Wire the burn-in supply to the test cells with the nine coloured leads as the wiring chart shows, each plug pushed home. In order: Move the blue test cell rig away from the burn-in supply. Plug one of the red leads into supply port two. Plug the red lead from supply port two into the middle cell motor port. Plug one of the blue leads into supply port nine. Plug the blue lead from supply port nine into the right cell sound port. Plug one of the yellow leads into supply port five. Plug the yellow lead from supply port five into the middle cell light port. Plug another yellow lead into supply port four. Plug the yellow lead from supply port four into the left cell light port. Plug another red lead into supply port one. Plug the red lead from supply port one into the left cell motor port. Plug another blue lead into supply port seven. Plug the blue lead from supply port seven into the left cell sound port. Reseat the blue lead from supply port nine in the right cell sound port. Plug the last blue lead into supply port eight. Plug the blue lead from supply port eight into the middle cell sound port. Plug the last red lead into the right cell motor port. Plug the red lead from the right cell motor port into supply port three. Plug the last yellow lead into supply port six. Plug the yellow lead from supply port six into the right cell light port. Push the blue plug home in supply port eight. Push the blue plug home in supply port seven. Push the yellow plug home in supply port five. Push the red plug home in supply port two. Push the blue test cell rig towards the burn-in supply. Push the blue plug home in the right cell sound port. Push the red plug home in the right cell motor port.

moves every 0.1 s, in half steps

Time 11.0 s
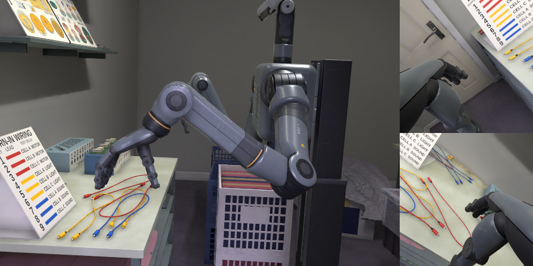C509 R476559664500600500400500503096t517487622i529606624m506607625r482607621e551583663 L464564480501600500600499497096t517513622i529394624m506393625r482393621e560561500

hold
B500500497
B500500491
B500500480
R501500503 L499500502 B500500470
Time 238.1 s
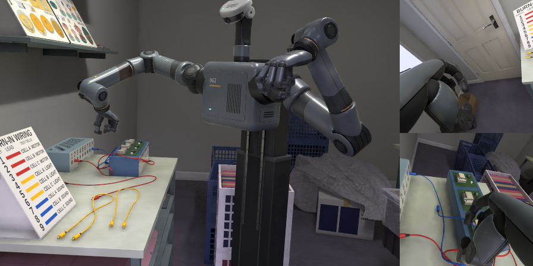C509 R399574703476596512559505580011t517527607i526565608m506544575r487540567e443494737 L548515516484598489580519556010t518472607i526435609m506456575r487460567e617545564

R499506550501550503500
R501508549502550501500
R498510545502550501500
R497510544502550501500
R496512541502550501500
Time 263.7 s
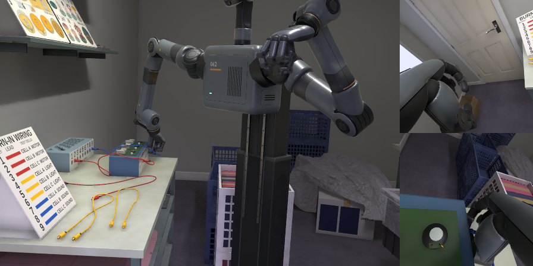C509 R445611780480598497551513585000t514537607i525556610m506545563r486543556e452477746 L549500516484598489580519556010t518472607i526435609m506456575r487460567e617530564

Ri500501500
Rt500498500i500502500 L500498500
Rt500498500i500502500
Rt500496500i500504499
Rt501497500i500504500m500499502r500499502
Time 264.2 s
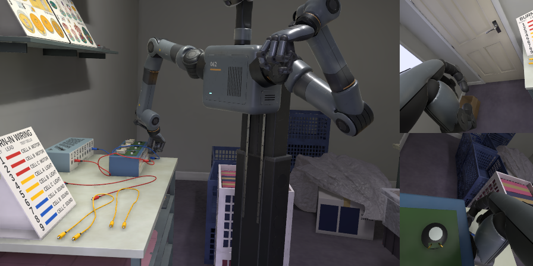C509 R445611780481598497551513585003t514533607i525559609m506545563r486543556e452477746 L548499516484598489580519556010t518472607i526435609m506456575r487460567e617530564

Rt502498500i500503499m500499505r500499505
Ri500501500m500499505r500499505
Rm500500504r500499503
R500500500500498500500
R500500500499496502500
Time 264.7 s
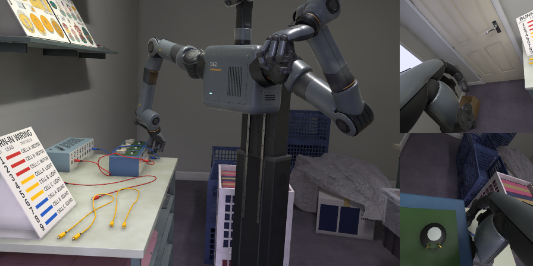C509 R445611780480598497550513586005t516532607i525561609m506544569r487541561e452477746 L548499516484598489580519556010t518472607i526435609m506456575r487460567e617530564

R503500502499488504500
R506500502502480508500m500500501r500500501
R507502500502474511500m500500503r500499503
R506502499501472513500t501500501m500500504r500499504
R504500498502472511500m500500504r500499504
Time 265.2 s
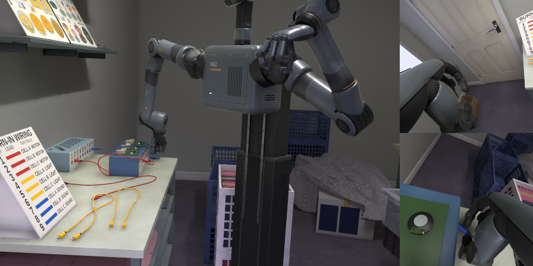C509 R447612780473596492530516594005t516532607i525561609m506544572r487540564e452477746 L548499516484598489580519556010t518472607i526435609m506456575r487460567e617530564

R503500499500476510500m500500503r500500503
R501500498500484507500t501500500
R501500498501492506500m500500501
R501500498501496503500
R500500500
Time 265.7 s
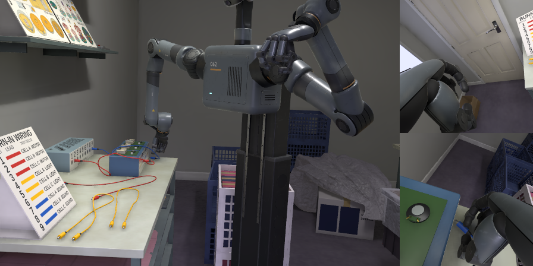C509 R447612779470595489519517597005t517532608i525561609m506544575r487540566e452478746 L548499516484598489580519556010t518472607i526435609m506456575r487460567e617530564

hold
Rt500502500i500497500
Rt500505500i500495500
Ri500495500
Ri500495500
Rt500503500i500495500
Rt500503500i500495500
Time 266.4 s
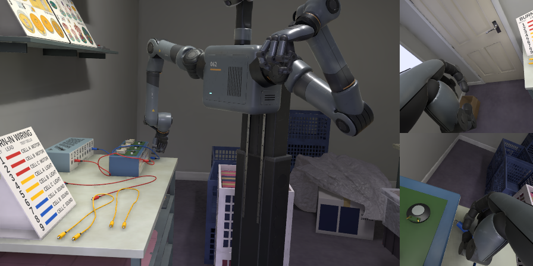C509 R447612779470595489519517597000t517537608i525555609m506544575r487540566e452478746 L548499516484598489580519556010t518472607i526435609m506456575r487460567e617530564

Rt500504500i500496500
Rt500504500
Rt500500499i500499499
Rt501505497i500493496m500500499r500500499
Rt501502498i500496498m500500497r500500497
hold
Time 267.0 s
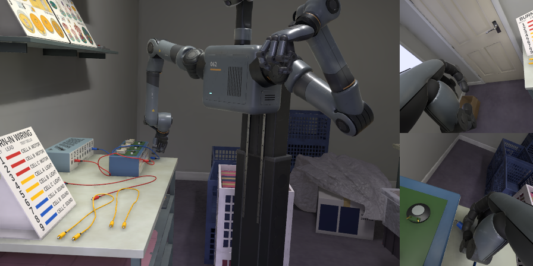C509 R447612779470595489519517597000t517540607i524550609m506544574r487540565e452478746 L548499516484598489580519556010t518472607i526435609m506456575r487460567e617530564

Rm500500497r500500497
Rm500500497r500500497
Rr500501498
R499500502t500502499m500500498
R499498502i500499499
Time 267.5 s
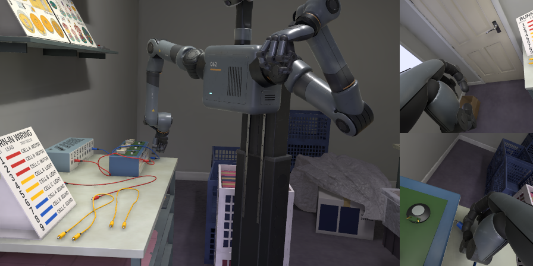C509 R447612779470595489519517597000t517539607i524550609m506544569r487541561e452478746 L548499516484598489580519556010t518472607i526435609m506456575r487460567e617530564

hold
hold
hold
R502500501
R504500501
Rt500499499i500502499m500500501r500500501
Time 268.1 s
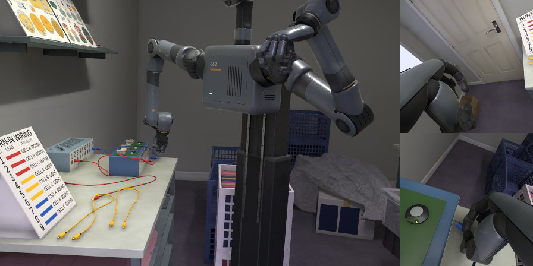C509 R447611780470595489519517597000t517539607i524550609m506544569r487541561e452478746 L548499516484598489580519556010t518472607i526435609m506456575r487460567e617530564

Rt500495500i500507500m500500504r500499503
Rt500492501i501510500m500500506r500499505
Ri501509501
Ri500505500
Rt500499500
hold
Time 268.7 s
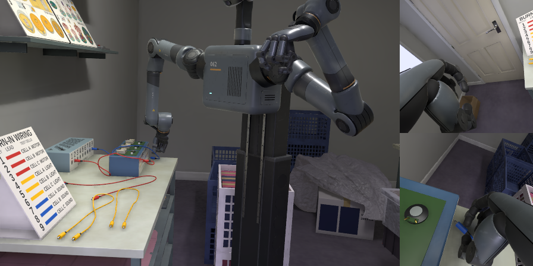C509 R447611780470595489519517597005t517532608i525561609m506544575r487540566e452478746 L548499516484598489580519556010t518472607i526435609m506456575r487460567e617530564

R500498500
R503486499
R507474500t500497500i500502500
R523468501t500496500i500504500e528468509
R536470500e521470505
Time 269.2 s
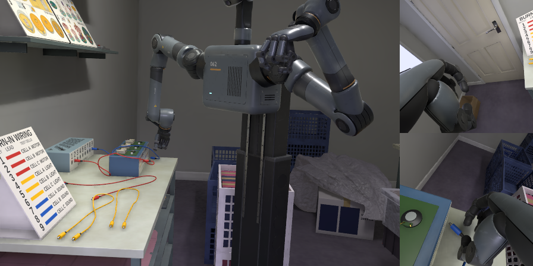C509 R451606780470595489519517597008t517529608i525563609m506544575r487540566e457473748 L548499516484598489580519556010t518472607i526435609m506456575r487460567e617530564

R540476501
R536480500500500500500
R523488501
hold
L500500500
hold
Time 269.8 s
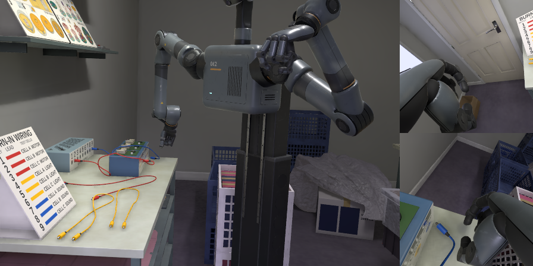C509 R457602780470595489519517597010t517528608i526565609m506544575r487540566e460469748 L548499516484598489580519556010t518472607i526435609m506456575r487460567e617530564

hold
hold
R501500498
R501502498
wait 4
R500498500
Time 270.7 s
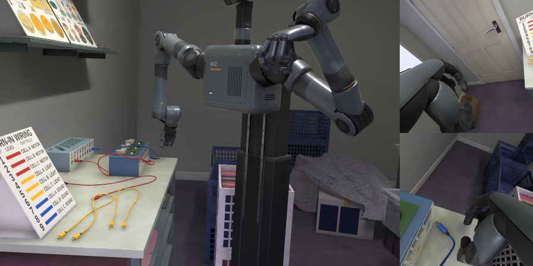C509 R457603779470595489519517597010t517528608i526565609m506544575r487540566e460469748 L548499516484598489580519556010t518472607i526435609m506456575r487460567e617530564

R497492501503504499500
R493490500504508501500
R486504503509514501500
R479522503513518502500
R478528500513516502500
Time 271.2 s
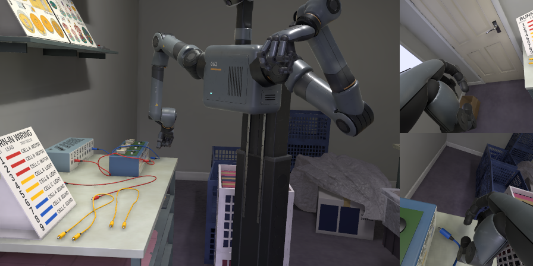C509 R453604780468595500529510595010t517528608i526565609m506544575r487540566e457471748 L549499516484598489580519556010t518472607i526435609m506456575r487460567e617530564

R483522500509512501500
hold
R500502500502502501500
hold
hold
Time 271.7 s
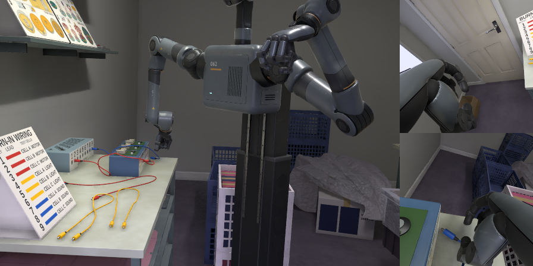C509 R452606781468594505533507594010t517528608i526565609m506544575r487540566e454475747 L549499516484598489580519556010t518472607i526435609m506456575r487460567e617530564

R497506501500506500500
R492512502500516500500
R489520502500522500500
R486524503498528499500
R486524503498530499500
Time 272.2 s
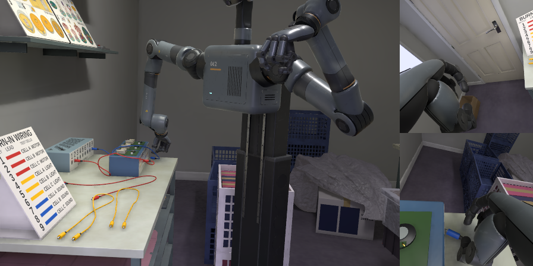C509 R449611781469595510550507586010t517528608i526565609m506544575r487540566e451479745 L548499516484598489580519556010t518472607i526435609m506456575r487460567e617530564

R484524501500530500500
R488526504500524500500
R491524503500518500500
R494522501500510500500
R498518499
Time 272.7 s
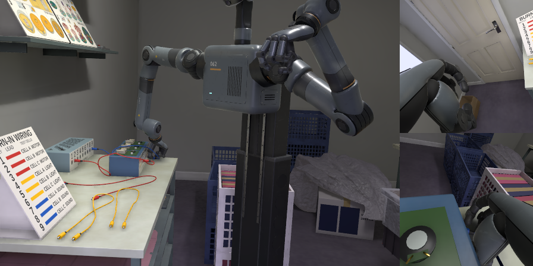C509 R447618782471595516564507576010t517528608i526565609m506544575r487540566e447486743 L548499516484598489580519556010t518472607i526435609m506456575r487460567e617530564

R501510498
hold
hold
hold
Rt501501500
Rt501505500i500495500
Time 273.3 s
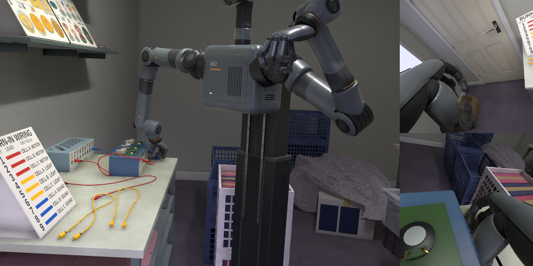C509 R447618782471595516564507576010t517528608i526565609m506544575r487540566e446488743 L548499516484598489580519556010t518472607i526435609m506456575r487460567e617530564

hold
Rt500504500
Ri500495500
Ri500495500
Rt500501500
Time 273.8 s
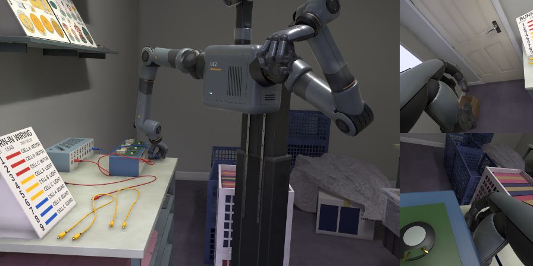C509 R447618782471595516564507576001t517533608i525558609m506544575r487540566e446488743 L548499516484598489580519556010t518472607i526435609m506456575r487460567e617530564

Rt500503500i500499500
Rt500501499i500498499
Rt501504498i500496498m500500497r500500497
hold
Ri500496498m500500497
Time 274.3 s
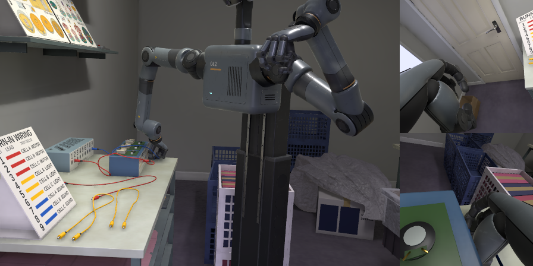C509 R447618782471595516564507576000t517534607i525556609m506544573r487540564e446488743 L548499516484598489580519556010t518472607i526435609m506456575r487460567e617530564

Rm500500497r500500497
Rm500500497
Rm500500497r500500497
Rm500500497r500500497
Rt501507497i500493496m500500497r500501498
Rt501512495i499489494r500501498
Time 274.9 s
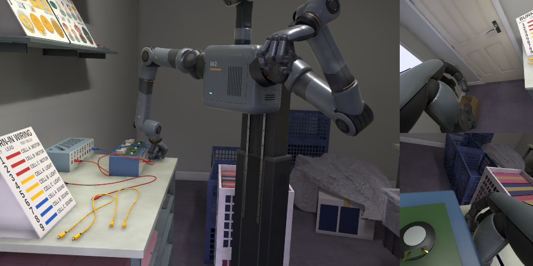C509 R447618782471595516564507576000t517534607i525556609m506544567r487541560e446488743 L548499516484598489580519556010t518472607i526435609m506456575r487460567e617530564

Rt502513494i499488493m500500497r500501498
Rt502511495i499490494r500501498
R500494500t502506497i499493496m500501498r500501498
R500484500t502505498i500494497m500501498
R502470501500498500500r500501499
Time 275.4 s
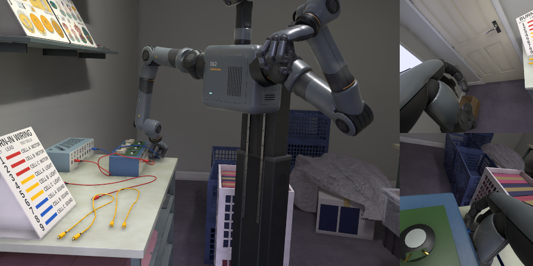C509 R447617782471595516564507576000t516535607i525555609m506545564r486542557e447486743 L548499516484598489580519556010t518472607i526435609m506456575r487460567e617530564

R506456502497494501500
R519452501494480501500
R533458501494464501500
R542470499492454502500
R542486495490452500500t502506497
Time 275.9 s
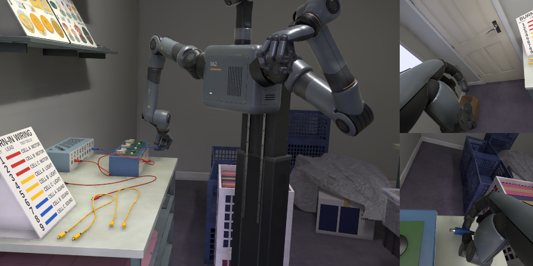C509 R453606781468595503544511589000t517534607i525555609m506545563r486543556e455474747 L549499516484598489580519556010t518472607i526435609m506456575r487460567e617530564

R531500494490458500500
R513508495493466500500
R503510495496478499500
hold
R503502499
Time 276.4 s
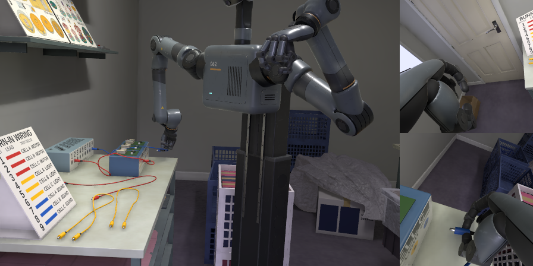C509 R458607780470595489520517597000t517534607i525555609m506545563r486543556e455474747 L548499516484598489580519556010t518472607i526435609m506456575r487460567e617530564

Rt501507497i500493496
hold
hold
R492502502502502501500t501509496i499491495
R482508502501508503500
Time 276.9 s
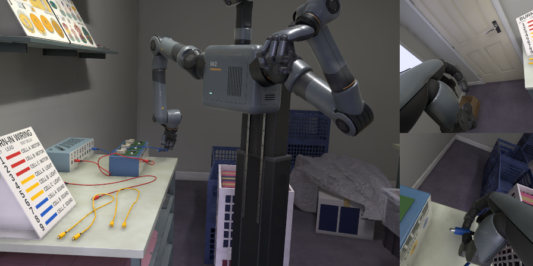C509 R457607780469595490520516597000t517534607i525555609m506545563r486543556e455475747 L548499516484598489580519556010t518472607i526435609m506456575r487460567e617530564

R476514500499514504500t502510496
R468516500501518506500
R468512500501514506500i499490494
R473506501
R483502500500502500500
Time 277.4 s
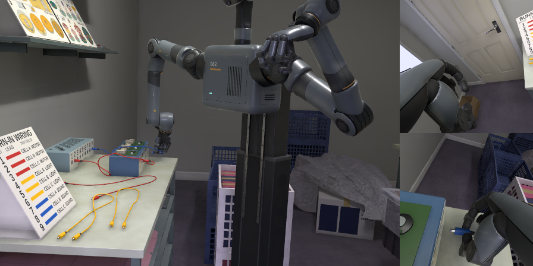C509 R450610780464593495531517594000t516535608i525555609m506545563r486543556e452478746 L548499516484598489580519556010t518472607i526435609m506456575r487460567e617530564

R493500500
hold
hold
R498500499500504500500
R498502499500506500500
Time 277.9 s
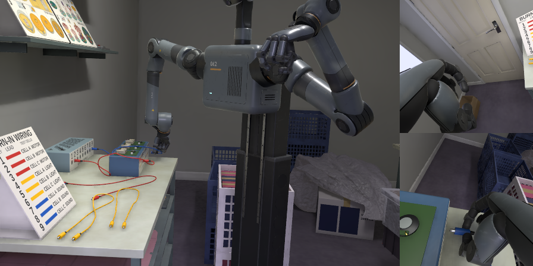C509 R448611780465593495532517593000t516535608i525555609m506545563r486543556e452478746 L548499516484598489580519556010t518472607i526435609m506456575r487460567e617530564

R494502498500508500500
R491500499500508500500
R488500499
R488500499
R492500497
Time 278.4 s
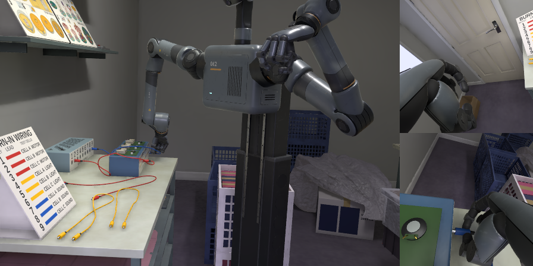C509 R446611780464593497537517591000t516535607i525555609m506545563r486543556e452478746 L549499516484598489580519556010t518472607i526435609m506456575r487460567e617530564

Rt503512494i499488493
Rt503514493i499487491
R496500499t504516492i499485490
Rt505517490i499483488
Rt505519489i498481486
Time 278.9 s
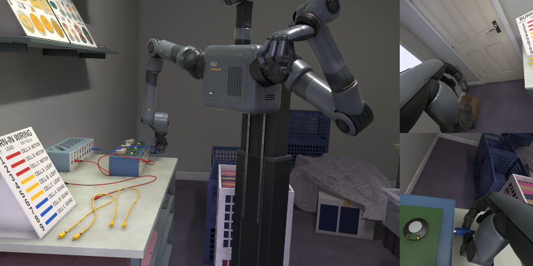C509 R446611780464593497537517591000t515536607i525555609m506545563r486543556e452478746 L548499516484598489580519556010t518472607i526435609m506456575r487460567e617530564

hold
R496498499499500494500t506520488
R492496497498498489500
R491496496498498492500
R489498495
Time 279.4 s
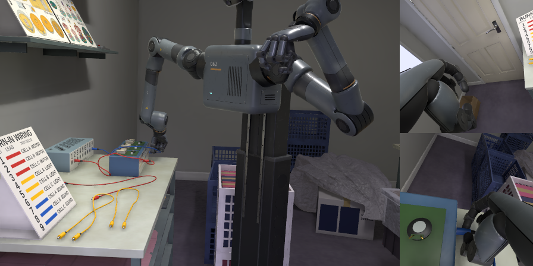C509 R446610780469595496537516592000t515536607i525555609m506545563r486543556e453477746 L549499516484598489580519556010t518472607i526435609m506456575r487460567e617530564

R483500493
R477500494
R477500494
hold
R486500495
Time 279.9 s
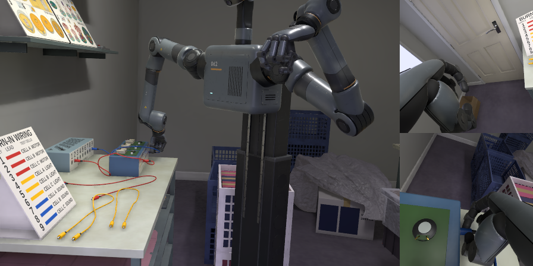C509 R445610780470595496538515591000t514537607i525555609m506545563r486543556e453476746 L549499516484598489580519556010t518472607i526435609m506456575r487460567e617530564

R494502498t507515492i499483488 L497500498
Rt503507497i499492496
Rt500499500i500500501
R494500498i500501500
Rt500498500i500502500 L497500501
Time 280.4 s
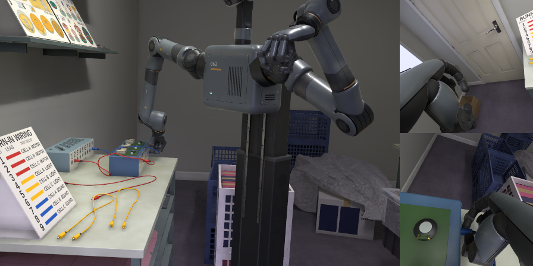C509 R444610780469595496537516592000t513536607i525557610m506545563r486543556e453476746 L549499516484598489580519556010t518472607i526435609m506456575r487460567e617530564

Rt500498500i500502499
R498502499t500496500i500503499
R502500501i500503500 L497500501
R503500502t500498500i500503500
Rt501500500m500499502r500499502
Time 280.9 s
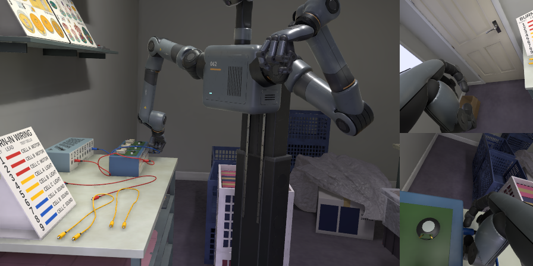C509 R444610780469595496537516592004t513532607i525561609m506545563r486543556e453477746 L548499516484598489580519556010t518472607i526435609m506456575r487460567e618530564

Rt502500501m500499507r500498506
R500488500t503500501i500499500m500498507r500497507
R503476499t503498501i500501500m500499507r500498507
R516472499t502495500i500504500m500500506r500499505 L503500499
R530476499r500500503
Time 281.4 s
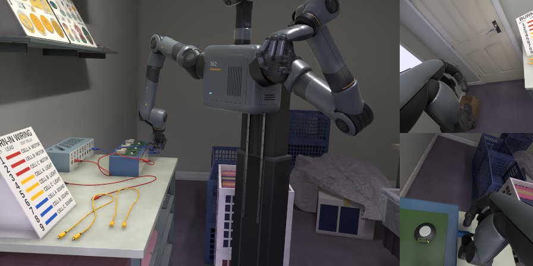C509 R446606780469595496537516592006t517531608i525562609m506543572r487540565e456473747 L548499516484598489580519556010t518472607i526435609m506456575r487460567e617530564

R546480500
R559482502
R555484501 L500500500
R543488501
R526492501
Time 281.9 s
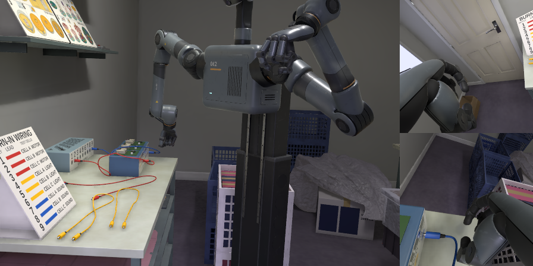C509 R459602780469595496537516592011t517527607i526565609m506543574r487540566e460468748 L548499516484598489580519556010t518472607i526435609m506456575r487460567e617530564

hold
R500500500
hold
R498502499t500501500i500499499
R484504499500494500500t501502500i500497499
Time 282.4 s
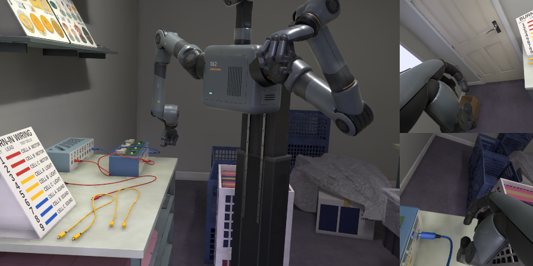C509 R460601780469595496537516592011t517527607i526565609m506543574r487540566e460468748 L548499516484598489580519556010t518472607i526435609m506456575r487460567e617530564

R467508499500488500500t500501500i500499500
R455510498500484500500t500501500i500499500
R452512496500482500500
R455516498500482500500
R462520498500484500500
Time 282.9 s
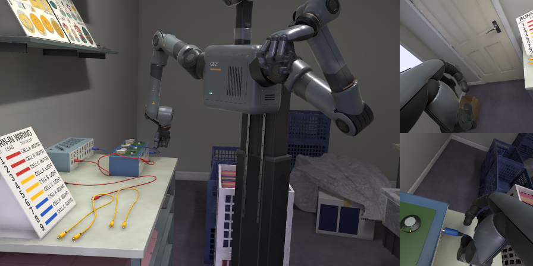C509 R449605779470595491523516596008t517529607i525564609m506543574r487540566e457471747 L548499516484598489580519556010t518472607i526435609m506456575r487460567e617530564

R477520499
R488520499
R496520499
R497518501
R500512500500498500500
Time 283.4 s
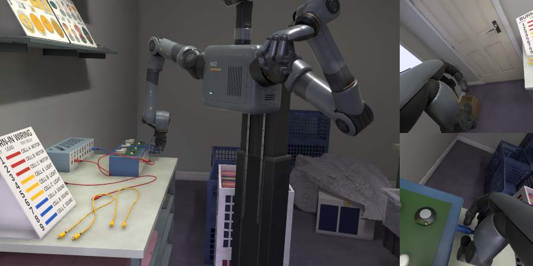C509 R445610779471595490519516597008t517529607i525564609m506543574r487540566e453476746 L548499516484598489580519556010t518472607i526435609m506456575r487460567e617530564

R500506500
hold
Ri500499500
Rt500504500i499495500
hold
Ri499495500
